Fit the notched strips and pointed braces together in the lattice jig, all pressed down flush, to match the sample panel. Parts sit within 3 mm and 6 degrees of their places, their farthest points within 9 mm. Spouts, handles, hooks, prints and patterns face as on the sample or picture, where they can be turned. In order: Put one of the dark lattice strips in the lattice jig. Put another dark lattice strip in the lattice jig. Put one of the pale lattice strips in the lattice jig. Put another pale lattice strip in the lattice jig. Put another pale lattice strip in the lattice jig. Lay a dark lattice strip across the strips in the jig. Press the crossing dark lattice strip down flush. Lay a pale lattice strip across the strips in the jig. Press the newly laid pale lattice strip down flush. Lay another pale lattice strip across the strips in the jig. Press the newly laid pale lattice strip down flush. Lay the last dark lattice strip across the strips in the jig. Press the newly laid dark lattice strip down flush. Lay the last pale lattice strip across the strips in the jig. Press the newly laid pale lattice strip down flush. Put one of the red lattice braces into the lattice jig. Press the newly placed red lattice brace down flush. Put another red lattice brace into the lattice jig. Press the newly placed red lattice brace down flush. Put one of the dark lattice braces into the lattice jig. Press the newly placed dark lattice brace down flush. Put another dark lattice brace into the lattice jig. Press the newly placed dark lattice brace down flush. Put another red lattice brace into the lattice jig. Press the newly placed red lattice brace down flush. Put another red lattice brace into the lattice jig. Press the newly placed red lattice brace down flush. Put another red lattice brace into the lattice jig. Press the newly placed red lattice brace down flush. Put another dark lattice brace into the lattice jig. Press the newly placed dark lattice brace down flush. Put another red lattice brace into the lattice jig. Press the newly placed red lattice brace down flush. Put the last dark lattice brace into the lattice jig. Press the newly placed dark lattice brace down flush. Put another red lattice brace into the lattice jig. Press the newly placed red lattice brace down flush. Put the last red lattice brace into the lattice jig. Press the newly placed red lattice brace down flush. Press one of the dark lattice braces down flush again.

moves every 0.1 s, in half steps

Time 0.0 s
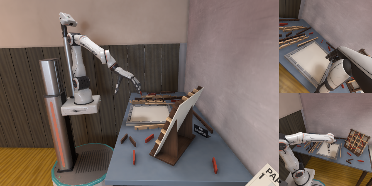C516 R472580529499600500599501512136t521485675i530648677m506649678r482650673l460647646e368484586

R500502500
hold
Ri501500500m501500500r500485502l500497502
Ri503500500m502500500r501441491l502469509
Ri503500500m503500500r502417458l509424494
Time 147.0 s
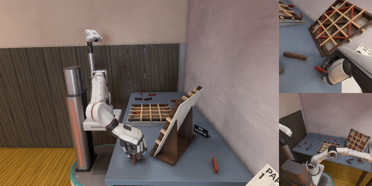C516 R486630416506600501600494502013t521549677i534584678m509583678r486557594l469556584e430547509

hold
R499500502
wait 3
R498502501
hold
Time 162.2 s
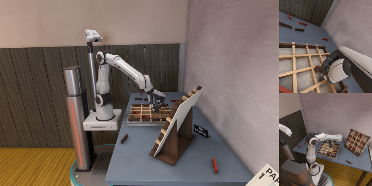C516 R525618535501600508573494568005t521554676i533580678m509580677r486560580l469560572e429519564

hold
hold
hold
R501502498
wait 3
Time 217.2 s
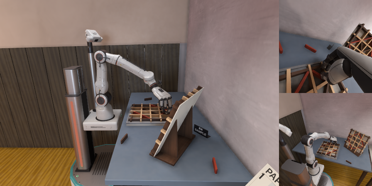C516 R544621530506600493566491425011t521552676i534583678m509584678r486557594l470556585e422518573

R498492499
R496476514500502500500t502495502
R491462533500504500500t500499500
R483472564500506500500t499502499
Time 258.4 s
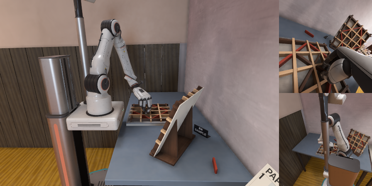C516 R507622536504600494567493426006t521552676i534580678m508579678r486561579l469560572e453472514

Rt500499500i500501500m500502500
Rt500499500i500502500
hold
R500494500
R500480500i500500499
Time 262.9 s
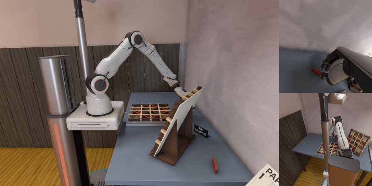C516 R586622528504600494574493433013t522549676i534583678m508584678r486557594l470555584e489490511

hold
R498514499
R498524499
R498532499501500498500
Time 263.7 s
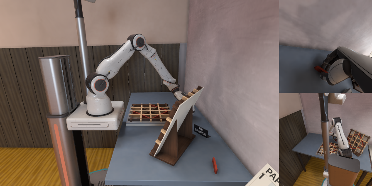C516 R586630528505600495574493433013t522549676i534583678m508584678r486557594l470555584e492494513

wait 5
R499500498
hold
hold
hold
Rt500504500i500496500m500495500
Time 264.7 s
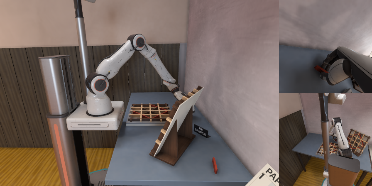C516 R586630528505600495574493433013t522549676i534583678m508583678r486557594l470555584e492494513

hold
Rt500504500i500496500m500495500
Rt500501500i499500500m500499499
Rt500508498i499497499m500496498r500501498l500500499
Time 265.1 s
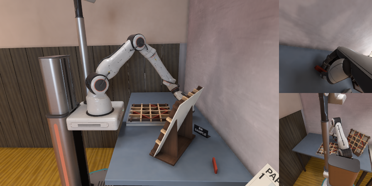C516 R586630528505600495574493433008t522551677i534581678m509580678r486557594l470555584e492494513

Rt501516494i498494497m500493496r500500496l500500496
Rt502520493i498491497m500491496r500500496l501500496
Rr500500496l501501496
R498484499t501518494i499491497m499490496r500500496l501501496
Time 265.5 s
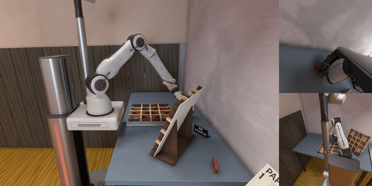C516 R586630528505600495574493433005t522553676i533580678m509579678r486557589l470556580e492494513

R496456499r500500496
R483436508m499491496r500501496l500501497
R459434522502502501500r500501496l500501497
R434452536
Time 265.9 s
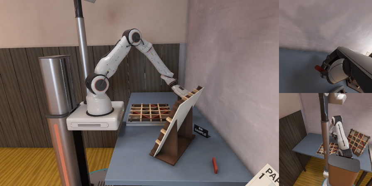C516 R582618530505600495574493433005t522553676i534580678m509579678r486558584l470557576e486487511

R418476544500504500500r499501496l500501497
R409496548500504500500
R406504550500504500500
R409504548502504501500r500502499l500501499
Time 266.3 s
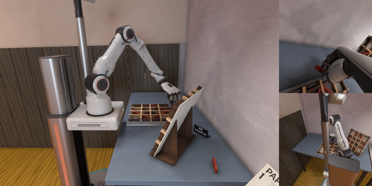C516 R561615542507600496572492431005t522553676i534580678m509579678r486558581l469558573e476481514

R408504550501504502500
R410502549501504502500
R406504550501504502500r499502499
R406504550501504502500
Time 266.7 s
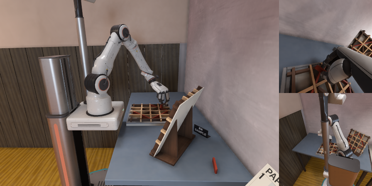C516 R542615553508600496569492428005t522553676i534580678m509579678r486561580l469559572e467479518

R408502552502504501500
R408502550
R408504550501504502500
R410504549501504502500
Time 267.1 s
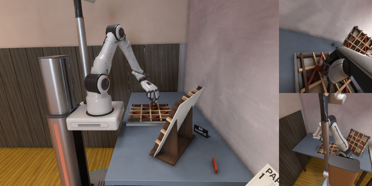C516 R522614564509600497567492426005t522553676i534580678m509579678r485561579l469559572e458479523

R412504549501504502500
R428510539
R452520525501502502500
R476522512
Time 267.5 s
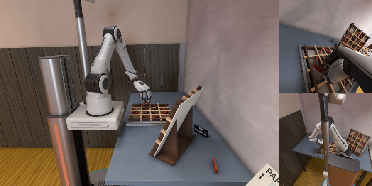C516 R509617571509600497566492425005t522553676i534580678m509579678r485561579l469559572e453480528

R491514504
hold
hold
hold
hold
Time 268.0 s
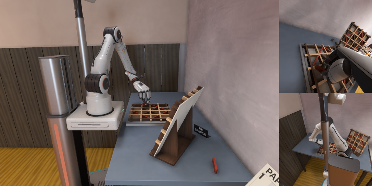C516 R509618572508600497566493425005t522553676i534580678m509579678r485561579l469559572e453481529

R501504498500496500500
R501508498500494500500
R499510498502496499500
R497510497503498497500
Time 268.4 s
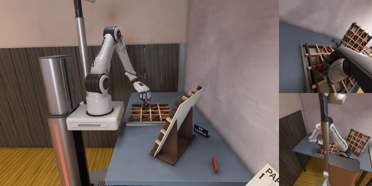C516 R509619572508600498568493427005t522553676i534580678m509579678r485561579l469559572e453481529

R497508497
R497508495500500500500
R501508498497502503500
R502510501494500507500
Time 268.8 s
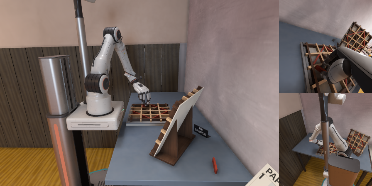C516 R508620571509600498568493427005t522553676i534580678m509579678r485561579l469559572e453481530

R501512502494500507500
R502514501497500505500
R502510501497500503500
hold
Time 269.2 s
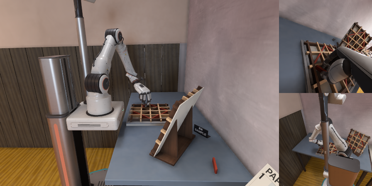C516 R509622572504600494568493427005t522553676i534580678m509579678r485561579l469559572e454484532

hold
hold
Rt501509497i499496499m500495498
Rt500499500i500499500m500499500
Ri500501500m500501500
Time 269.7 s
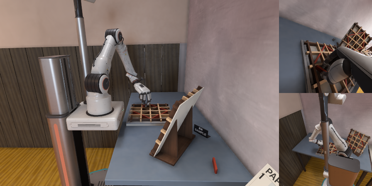C516 R509622572504600494568493427007t522552676i534580678m509580678r485561579l469559572e454484532

Rt500499500i500502500m500502500
Rt500499500
Ri500501500m500501500
Rt500499500
R499502498
R499494498
R501480498
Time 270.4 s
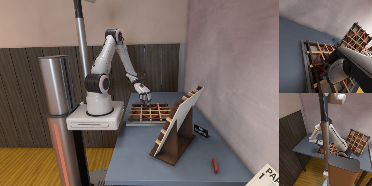C516 R509622572504600494568493427011t522550676i534582678m509582678r485561579l469559572e454483532

R501468496501500498500r501500500l499500500
R502468492499500498500m500502500r501499502l499499502
R505480483499500498500i500501500r501500505l501496504
R512494472499500498500r500498505l501499506
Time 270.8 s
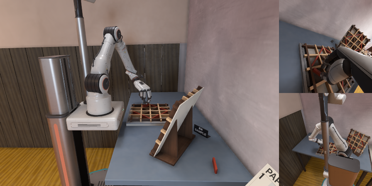C516 R509616570506600494568491428012t522550676i534583678m509583678r486560582l468558574e453480528

R511508474r499497509l502498508
R506514487t500499500
R499516496r499501505l501499505
R499518498r500500503
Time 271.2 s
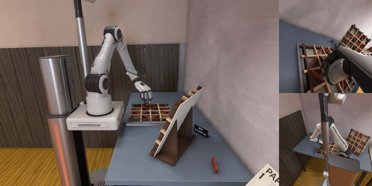C516 R511617567506600493568491428013t521550676i534583678m509584678r486557590l469556582e454480528

R500518500l501500502
R500520500r500499502
R498518499
R496518501
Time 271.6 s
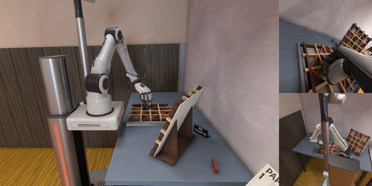C516 R511621567506600493568491428012t522551676i534583678m509584678r486557593l470556584e454482530

R496516501t499498501
hold
Rt500494502
R499514496t500492503
hold
R499508496t500487503i500503500m500503499
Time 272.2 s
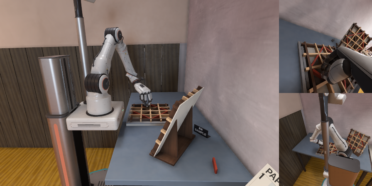C516 R510621568506600494568491427008t521554676i534583678m509584678r486557593l470556584e454482530

R500500494t500485503
R504480486t499485503
R507456473502498501500t499488501
R513438452503496503500t500502499
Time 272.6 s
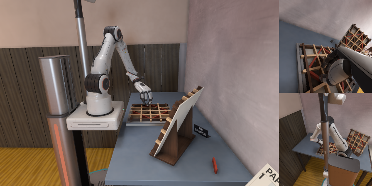C516 R511618566506600494568491428025t521540678i534586678m509587677r486557593l470556584e453478525

R520432431503494503500t500507498
R528434418504494501500
R531434413504496501500t500504499
R532436411501496502500
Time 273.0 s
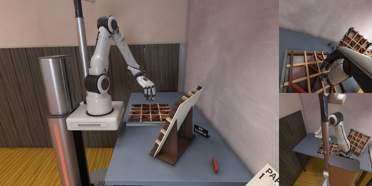C516 R516602549504600498572496431020t521545677i534586678m509587678r486557593l470556584e449467505

R534438412499496502500
R535440414500496500500
R537440415500498500500
R539440415500498500500
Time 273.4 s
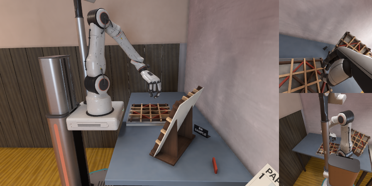C516 R524588531502600500574499433019t521546676i534586678m509587678r486557593l470556584e441462486

R541440416499498502500
R541440416498498501500
R543438416498498499500
R542440418498496499500
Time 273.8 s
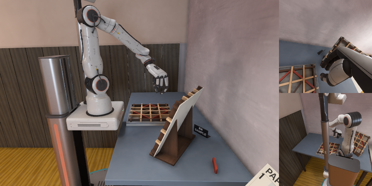C516 R533574513500600501576501435019t521546676i534586678m509587678r486557593l470556584e431462475

R544440419498496499500
R546442419500498500500
R549440418500498500500
R549442418498498501500
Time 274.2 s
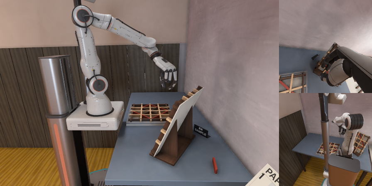C516 R542561495498600502578503437019t521546676i534586678m509587678r486557593l470556584e424462473

R551442418498496501500
R553444419498496501500
R553444419498496501500
R553448419499496502500
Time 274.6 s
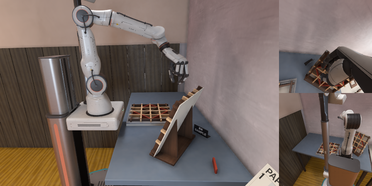C516 R553549477496600502580505440019t521546676i534586678m509587678r486557593l470556584e426462476

R555450417499496502500
R558454414499494502500
R558460414501494502500
R559470412503492503500
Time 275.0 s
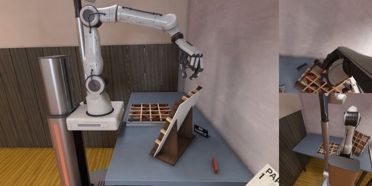C516 R565539459492600503582508443019t521546676i534586678m509587678r486557593l470556584e437462477

R562480407503490505500
R560498406502490507500
R555522409504488509500
R546546413506486510500
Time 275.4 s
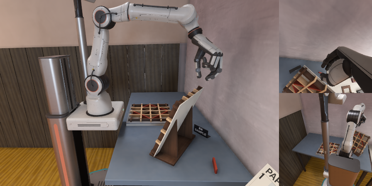C516 R577538439485599506586516451019t521546676i534586678m509587678r486557593l470556584e456465472

R536568419506488510500
R525584430506488508500
R518596439504490507500
R511602445504490507500
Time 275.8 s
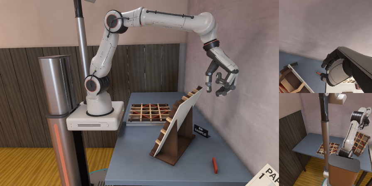C516 R583554424476597509588526460019t521546676i534586678m509587678r486557593l470556584e471471463

R505604450504492507500
R500606454502492507500
R499606458503494505500
R496606460503494505500
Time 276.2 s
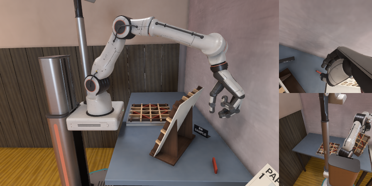C516 R584576413469595511589533467019t521546676i534586678m509587678r486557593l470556584e481479455

R494606461503494505500
R491608463501496504500
R491610464501496504500
R491610464501496504500
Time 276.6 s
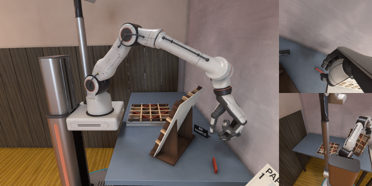C516 R582598404464593511588537471019t521546676i534586678m509587678r486557593l470556584e489488447

R490608466
R490598475499498502500
R494576484
R498550493
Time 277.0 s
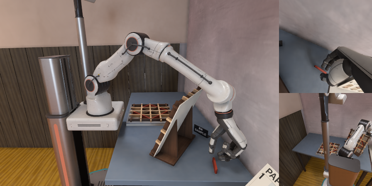C516 R580618398462592512588540473019t521546676i534586678m509587678r486557593l470556584e495498441

R498524499
R498506501
hold
R498500501500500500500
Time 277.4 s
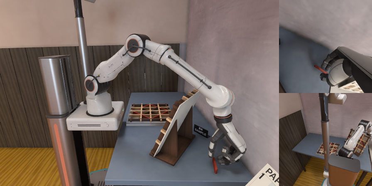C516 R580621398462592511588539473019t521546676i534586678m509587678r486557593l470556584e496499441

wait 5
R499502502
hold
hold
hold
R500512500
R502526501
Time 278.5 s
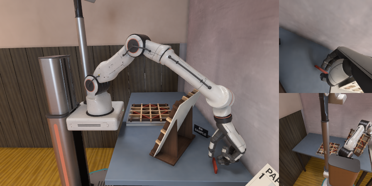C516 R580622398462592511588540473019t521546676i534586678m509587678r486557593l470556584e496499441

R502534501
R500532500
R498528499
R500522500
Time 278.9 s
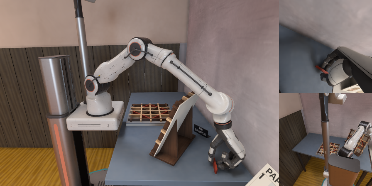C516 R580629398462592511588540473019t521546676i534586678m509587678r486557593l470556584e498503439

R500512500
hold
hold
hold
Rt500504500i500495500m500496500
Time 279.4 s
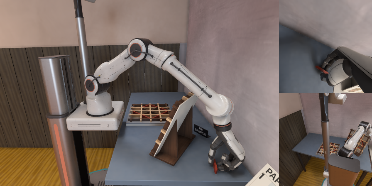C516 R581630398462592511588540473019t521546676i534586678m509587678r486557593l470556584e498503439

hold
Rt500504500i500495500m500496500
Rt500504500i500495500m500496500
Rt500501500i500495500m500496500
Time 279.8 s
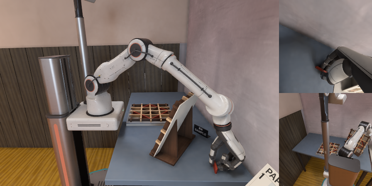C516 R581630398462592511588540473010t521550677i534580678m509582678r486557593l470556584e498503439

Rt500499500i499500500m500499500
R498502501t501508498i499497499m500498499r500500499l500500499
Rt502516495i498494497m499495497r500500496l500500496
Rt502521493i498490496m499492496l501500496
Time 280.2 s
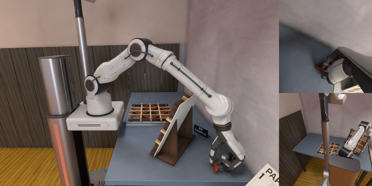C516 R580630398462592511588540473007t521552676i534579678m509581678r486557591l469556582e498503439

Rr500500496l501501496
Ri498489496m500491496r500501496l501501496
Rt502516495r500501496
Rr500501496l501501497
